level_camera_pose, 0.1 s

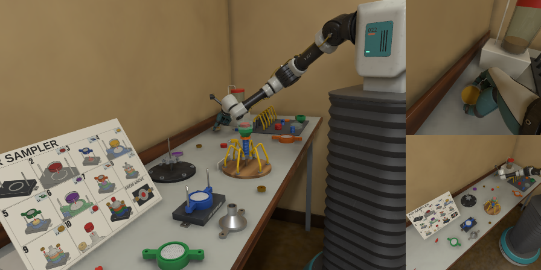R 46 433 1655, -50 85 18, 35 0 94, 33, tips 15 13 124, 15 77 125, 7 44 64, -10 41 58, -21 41 52. Base. Camera 461, -2 28 96, 100 7 0
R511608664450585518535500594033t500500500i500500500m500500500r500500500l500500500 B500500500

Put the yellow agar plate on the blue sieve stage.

R509599660450585518535500594018t501515498i501485498m500501499r500501499
